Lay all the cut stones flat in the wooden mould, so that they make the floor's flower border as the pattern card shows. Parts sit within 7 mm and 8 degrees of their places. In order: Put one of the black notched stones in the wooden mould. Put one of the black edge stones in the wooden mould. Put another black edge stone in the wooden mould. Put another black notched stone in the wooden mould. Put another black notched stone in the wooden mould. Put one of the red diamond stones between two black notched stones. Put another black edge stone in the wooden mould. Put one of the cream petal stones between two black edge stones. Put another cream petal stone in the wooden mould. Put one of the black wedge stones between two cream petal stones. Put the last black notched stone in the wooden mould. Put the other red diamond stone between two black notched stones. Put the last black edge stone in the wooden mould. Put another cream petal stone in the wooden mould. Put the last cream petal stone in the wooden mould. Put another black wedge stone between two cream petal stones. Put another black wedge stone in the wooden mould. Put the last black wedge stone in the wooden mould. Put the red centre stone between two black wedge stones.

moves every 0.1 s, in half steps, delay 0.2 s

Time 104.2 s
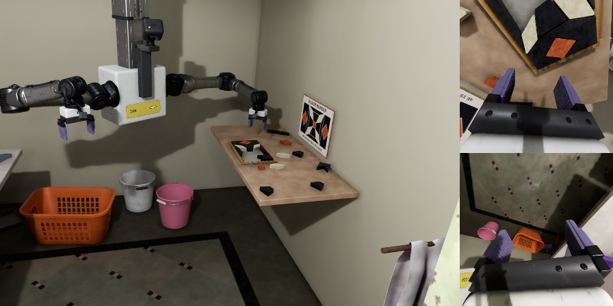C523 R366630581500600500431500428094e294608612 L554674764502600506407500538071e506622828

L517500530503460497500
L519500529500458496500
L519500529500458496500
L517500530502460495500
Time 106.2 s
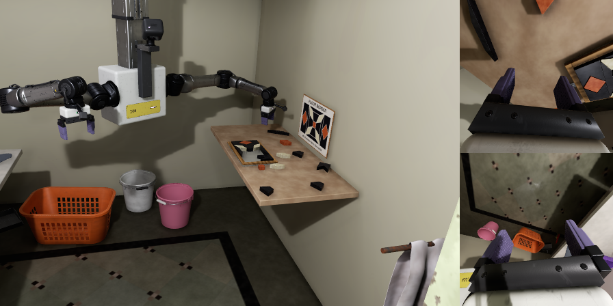C523 R366630581500600500431500428094e294608612 L573674795506599515454516413071e502620832

L517500530501460493500
L517500530501460491500
L519500529501460491500
L518500531501460491500
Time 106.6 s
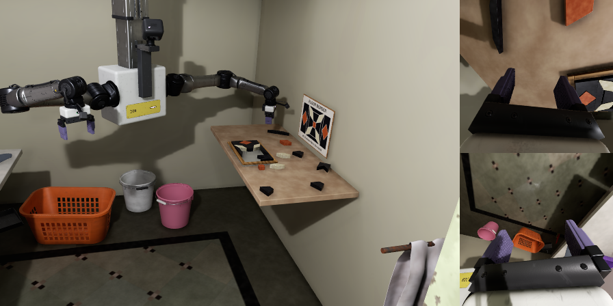C523 R366630581500600500431500428094e294608612 L577674801506598517481518403071e502621832

L519500529501460491500
L519500529501460491500
L519500529499460492500
L517500530499460492500
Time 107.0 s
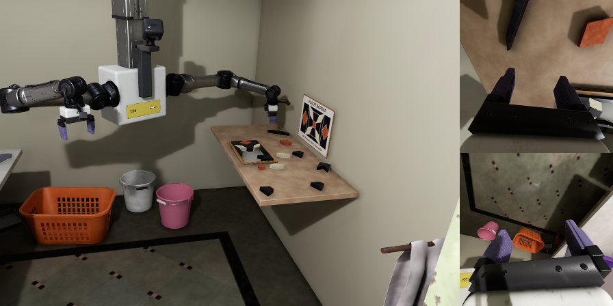C523 R366630581500600500431500428094e294608612 L580674807507598519511518402071e503621832

L517500530500460489500
L517500530500462489500
L519500529501462491500
L519500529501460491500
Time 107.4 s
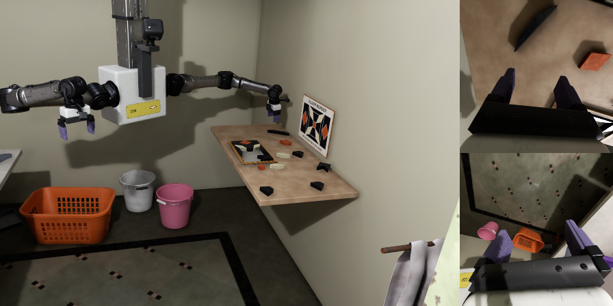C523 R366630581500600500431500428094e294608612 L584674814508598521542515411071e504621831

L518500527500460489500
L517498530500460489500
L517500530500460489500
L517500530500460489500
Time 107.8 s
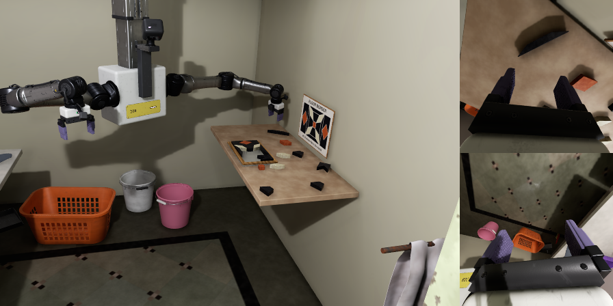C523 R366630581500600500431500428094e294608612 L588674819508597522564512424071e505623829

L519500529500462489500
L517500530500462489500
L516500528500464489500e509498490
L515500524498466490500
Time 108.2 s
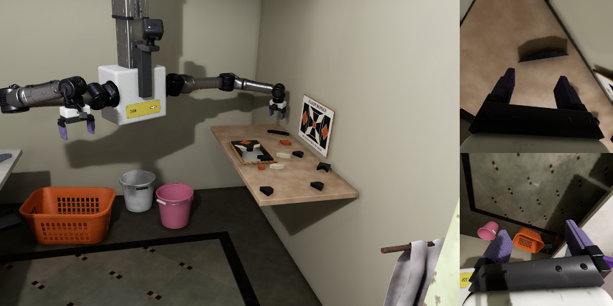C523 R366630581500600500431500428094e294608612 L591674826509597524583506445071e507624827

L512498517499472492500
L507500512499478494500
L502500506500486496500
hold
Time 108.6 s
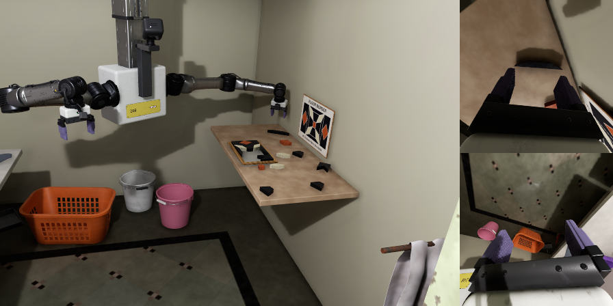C523 R366630581500600500431500428094e294607612 L594674829509596526593501464071e508624825

L500500500500500500500
hold
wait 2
B504498500
B511494499
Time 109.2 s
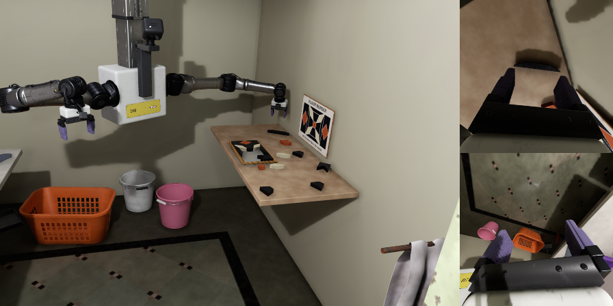C523 R366630581500600500431500428094e294607612 L594674830509596526594500466071e508624825

B519489497
B527484496
B534479496
B541475495
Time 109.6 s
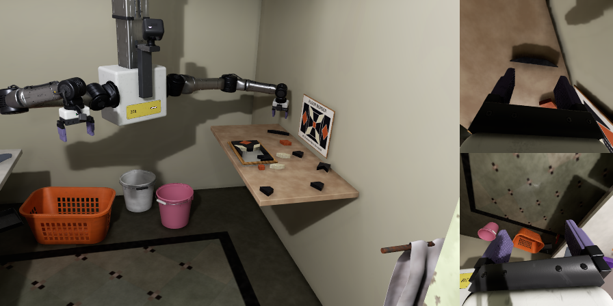C523 R367630574500600500430500428094e295607605 L597674821510596526594500465071e511624816

B546472494
B552469493
B556467493
B560466493
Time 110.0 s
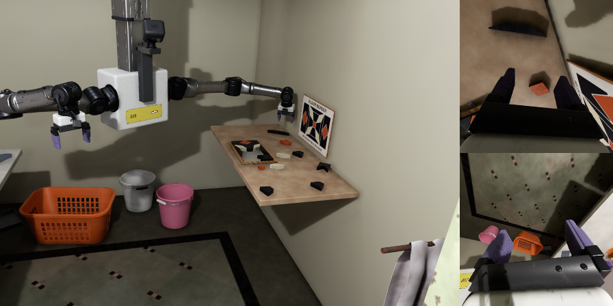C523 R370630554500600500429500430094e299607586 L603674797510596525593500464071e518624793

B562465492
B564463492
B565463492
B565465492
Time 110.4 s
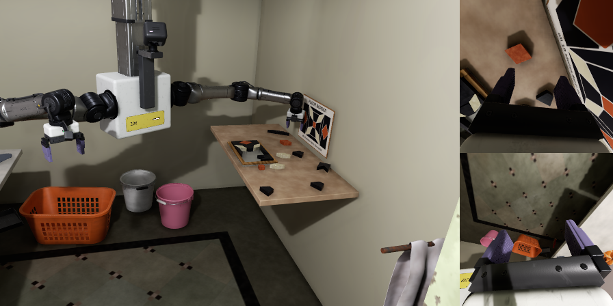C523 R374630526500600500427500431094e303607559 L613674764511596525592500462071e527624762

B563466492
B560468492
B556470493
B551473494
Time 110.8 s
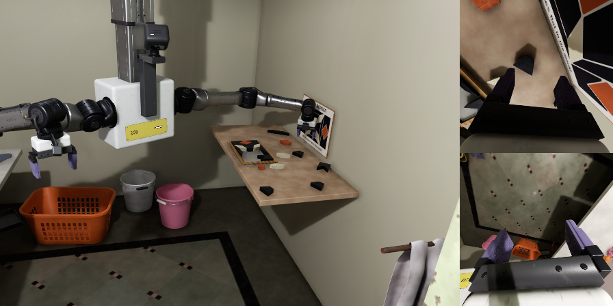C523 R378630497500600500426500433094e308607533 L622674730511596525592500460071e536624731

B546476495
B540480495
B533483495
B526487497
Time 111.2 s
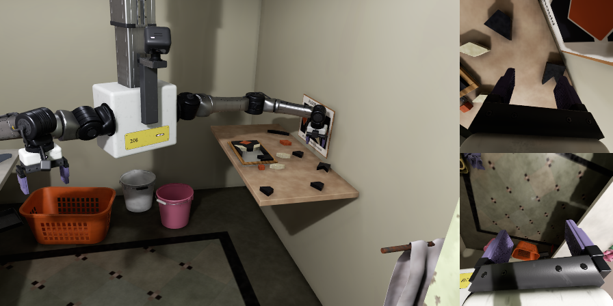C523 R381630476500600500425500434094e312607513 L629674705512596525591500458071e543624707

B518492498
B509496499
hold
hold
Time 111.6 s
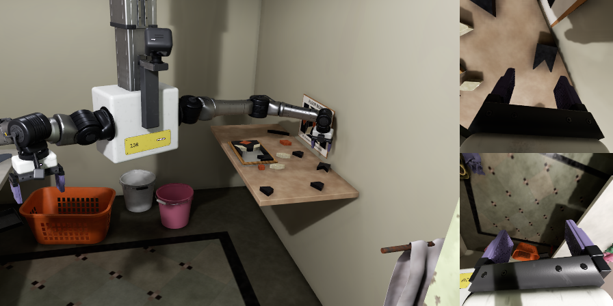C523 R383629468500600500424500435094e313607505 L632674694512596525591500458071e546624697

hold
hold
hold
hold
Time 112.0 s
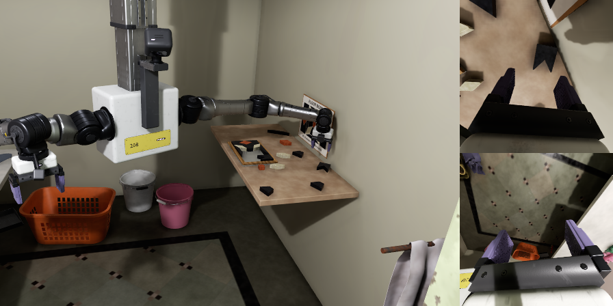C523 R382630468500600500424500435094e313607505 L632674695512596525591500458071e546624698

hold
hold
hold
R500504500 L500504500
R500518500e500518500 L500518500e500518500
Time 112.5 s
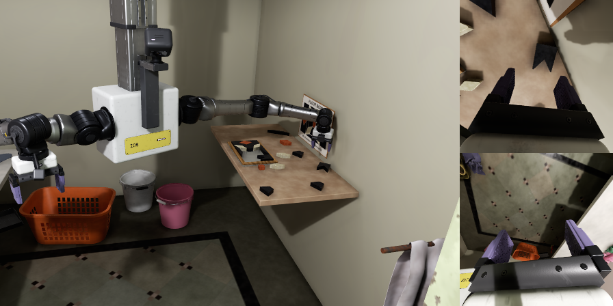C523 R382630468500600500424500435094e313607505 L632674695512596525591500458071e546624698

R500536500e500536500 L500536500e500536500
R500550500e500550500 L500550500e500548500
R500554500e498552501 L500554500e500550500
R500556500e498552501 L500554500e500550500
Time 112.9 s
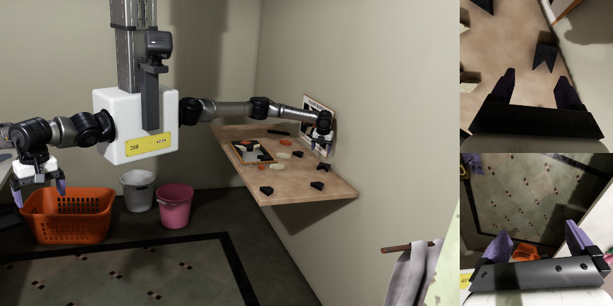C523 R382635468500600500424500435094e313614505 L632679695512596525591500458071e546630697

R500550500e498548501 L500550500e500548500
R500546500e500546500 L500546500e500546500
R500540500e500544500 L500542500e500544500
R500530500e502536499 L500530500e499540503
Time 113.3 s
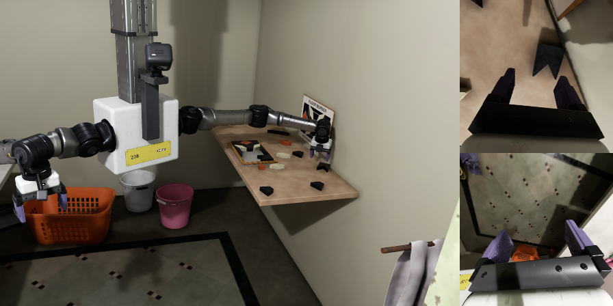C523 R382646468500600500424500435094e313624505 L632690695512596525591500458071e546640697

hold
hold
hold
hold
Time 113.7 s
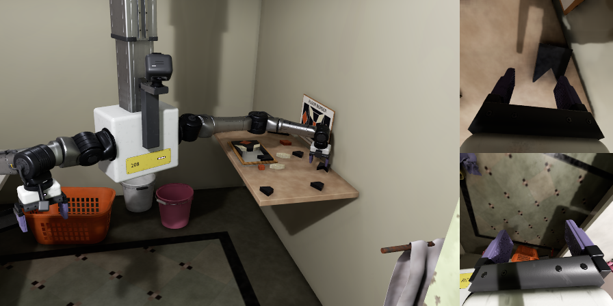C523 R382651468500600500424500435094e313628505 L632695695512596525591500457071e546645698

hold
L512504502
L526504504
L537504504
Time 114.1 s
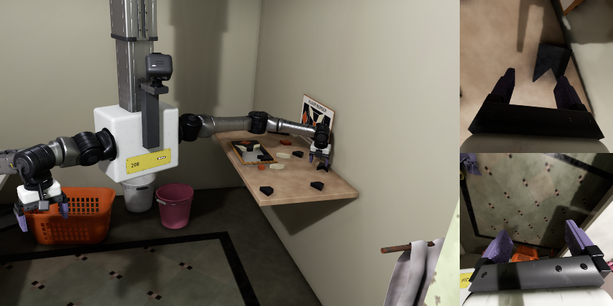C523 R382651468500600500424500435094e313628505 L632695695512596525591500458071e546645697

L535506505
L524510505
L511516506
L506520508
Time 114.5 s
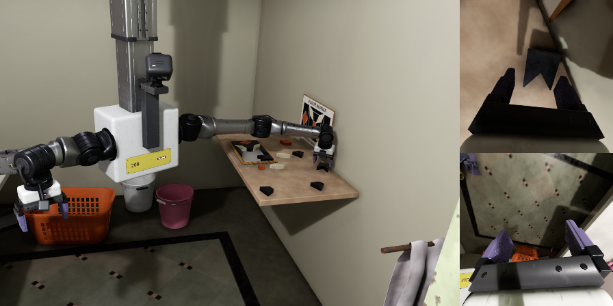C523 R382651468500600500424500435094e313628505 L638696696511596524591500458071e552648685

L503522507
L502518506
L503516503
L503510501
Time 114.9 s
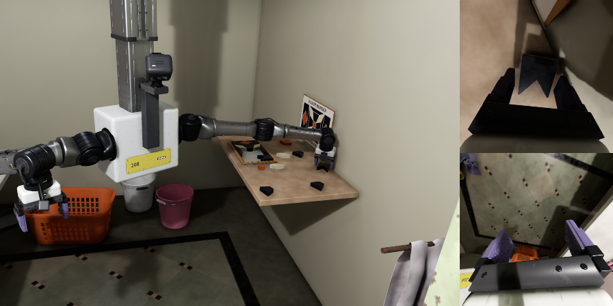C523 R382651468500600500424500435094e313628505 L640700697512596525591500458071e553649682

L503506501500500500478
L501502502
L500500500
hold
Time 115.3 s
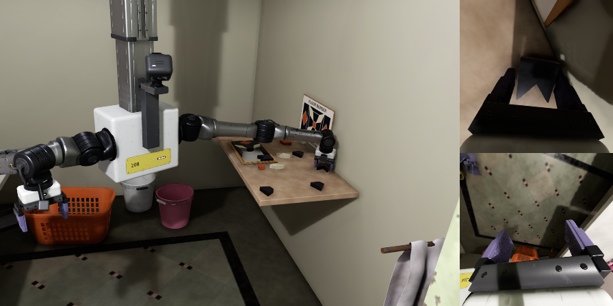C523 R382651468500600500424500435094e313628505 L640702698512596525591500458071e554650679

hold
hold
L497484499
L496470500500502500500
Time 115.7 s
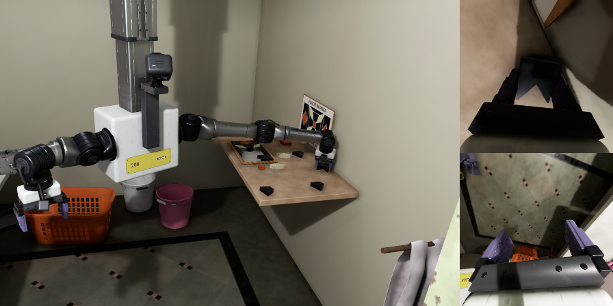C523 R382651468500600500424500435094e313628505 L640702698512596525591500457058e553650679

L496454502500512500500
L494448502500524500500
L484454503500534500500
L471468504500540500500
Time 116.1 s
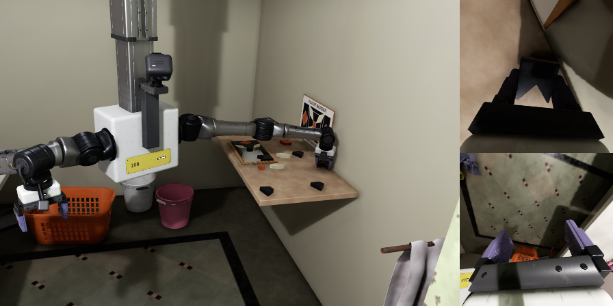C523 R382651468500600500424500435094e313628505 L639695698513596524588500452058e551647687

L465484504500542500500
L465494504500540500500
L467500503500540500500
L468500503498542501500
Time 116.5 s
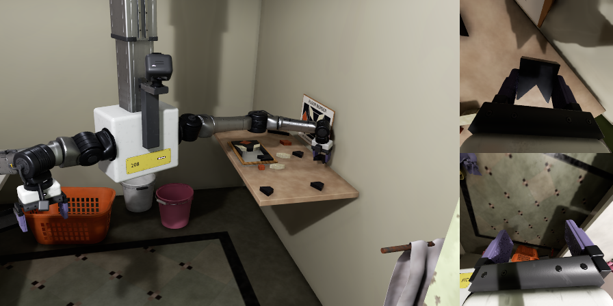C523 R382651468500600500424500435094e313628505 L633690698519596520572500430058e543642703

L467500503498542501500
L467498503500540500500
L467498503500540500500
L466500502500540500500
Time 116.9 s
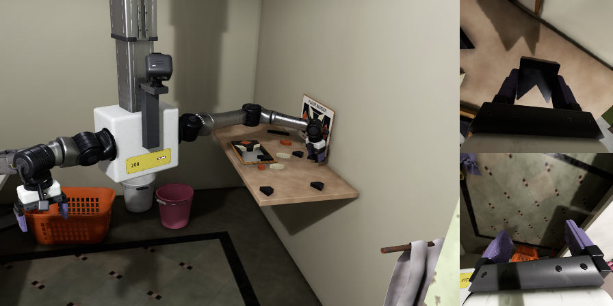C523 R382651468500600500424500435094e313628505 L627690699524596513548500412058e535637713

L466500502500540500500
L467500503500540500500
L467498503500542500500e469488529
L467498503500542500500
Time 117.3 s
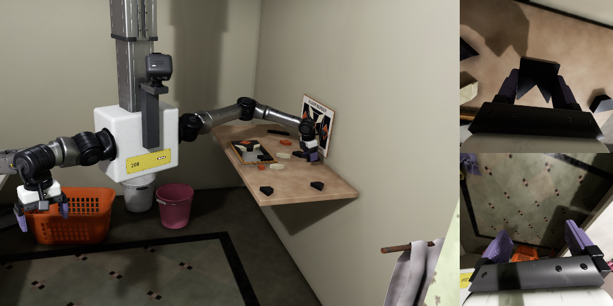C523 R382651468500600500424500435094e313628505 L620690699527596506521500402058e529632719

L466498502500540500500
L464498502499540503500
L464498502500540500500
L465498504500540500500
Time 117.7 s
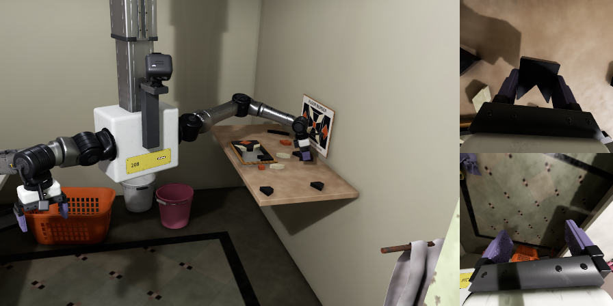C523 R382651468500600500424500435094e313628505 L613690700528596498492500400058e522629724

L467500503500540500500
L466500502500540500500
L466498502500542500500
L464498502500542500500
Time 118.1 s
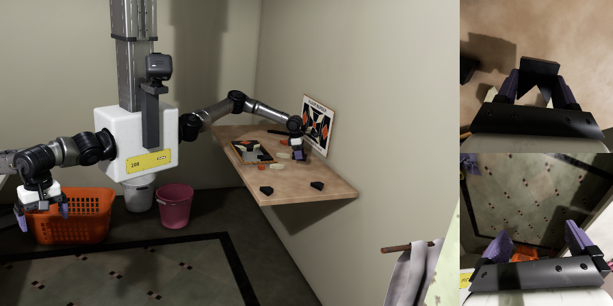C523 R382651468500600500424500435094e313628505 L605690700526596490464500407058e516627728

L465498504500540500500
L464500502500540500500
L464498502501540502500
L464498502500540500500
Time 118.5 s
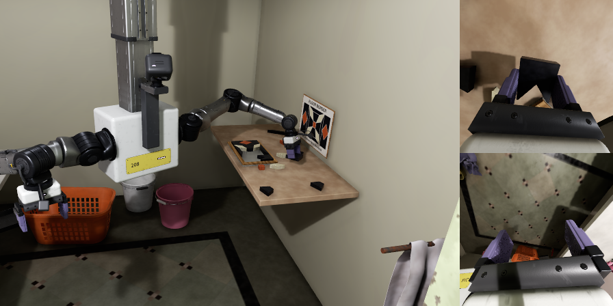C523 R382651468500600500424500435094e313628505 L598690701522596483438501421058e511627732

L463498505498540501500
L463500505498542501500
L465498504500542500500e475508513
L464500502500540500500e477508512
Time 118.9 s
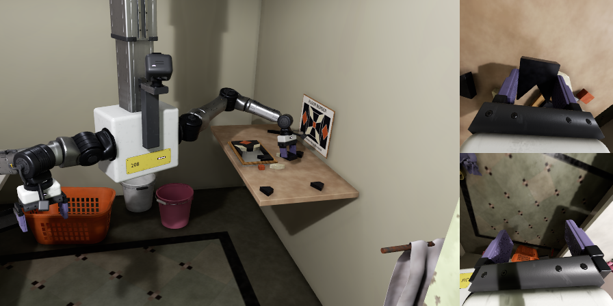C523 R382651468500600500424500435094e313628505 L590690701516596477418500443058e506627734

L464500502500540500500e479508511
L463498505500540500500
L463498505500540500500
L463498505500540500500
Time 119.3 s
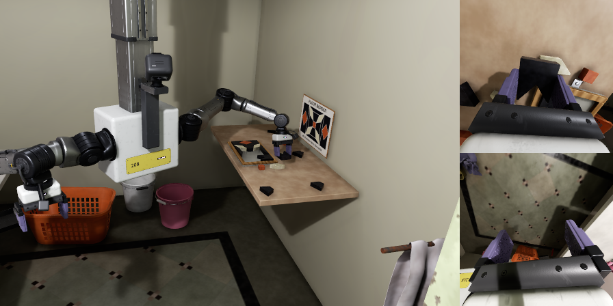C523 R382651468500600500424500435094e313628505 L583690702509596474405500469058e501628737

L465500504500540500500
L464500502501542502500
L463498505500542500500
L463498505500540500500
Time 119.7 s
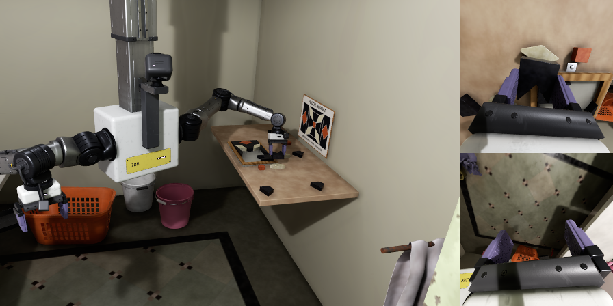C523 R382651468500600500424500435094e313628505 L575690703501596473400500497058e498628738

L463500505500540500500
L463500505500540500500
L463498505500540500500
L464498507500540500500
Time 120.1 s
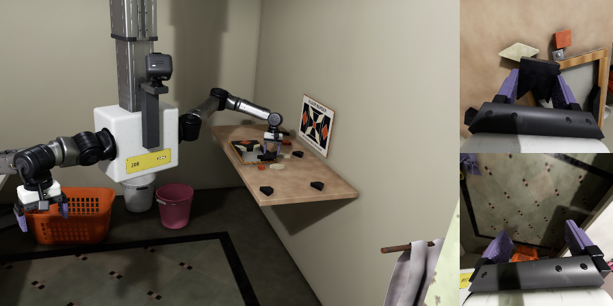C523 R382651468500600500424500435094e313628505 L567690704493596474404500527058e494628740

L464498507501540502500
L466500506501540502500
L465500504500542500500
L464498507500542500500e483506505
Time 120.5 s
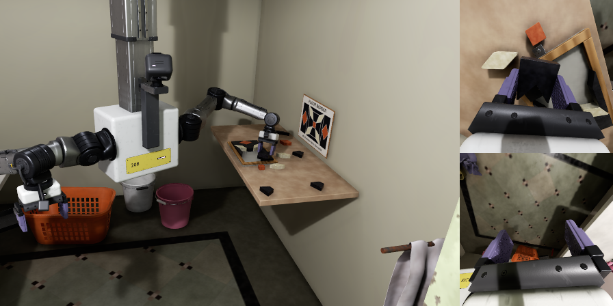C523 R382651468500600500424500435094e313628505 L560690705485596477415500553058e490628741

L464498507500540500500
L466500506498540501500
L464500507500540500500
L466502506500540500500
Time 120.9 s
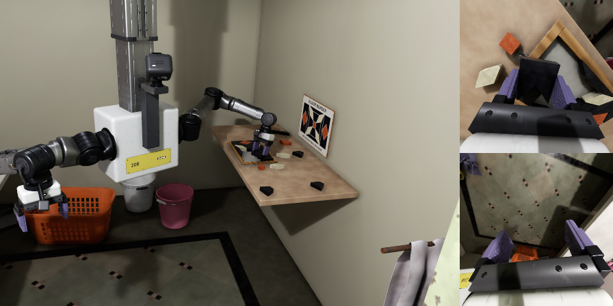C523 R382651468500600500424500435094e313628505 L552690706480596482434500575058e486628742

L467506505501540502500
L470510506501538502500
L478510505500532500500
L488510503500526500500
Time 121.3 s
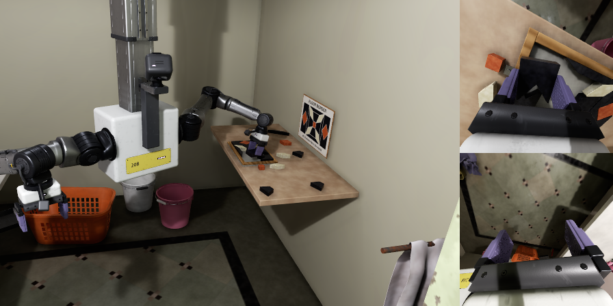C523 R382651468500600500424500435094e313628505 L545691707475596489459500591058e483627742

L496508500500518500500
L498504501500510500500
L500500500
hold
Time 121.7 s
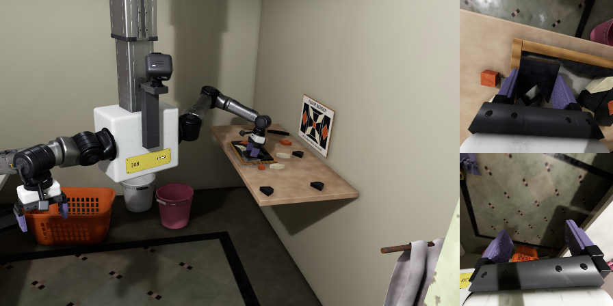C523 R382651468500600500424500435094e313628505 L543693708474596493475500597058e483627742

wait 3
L500502500
L501506497
L501508497
L502510499499500498500
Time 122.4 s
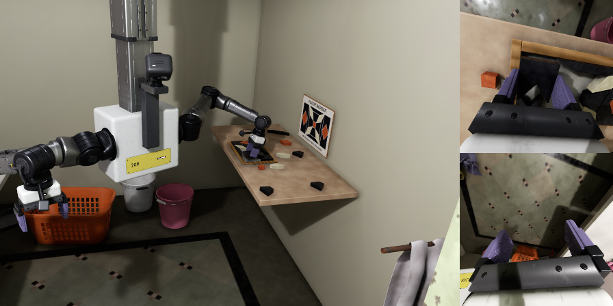C523 R382651468500600500424500435094e313628505 L543693708474596493475500597058e483627742

L500510500
L498510501
L500510500
L500512500
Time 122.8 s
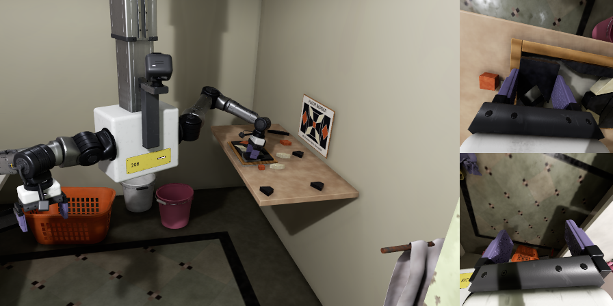C523 R382651468500600500424500435094e313628505 L543696707474596493475500597058e483628742

L499510498
L498506496
L498502494
L498502496e498506501
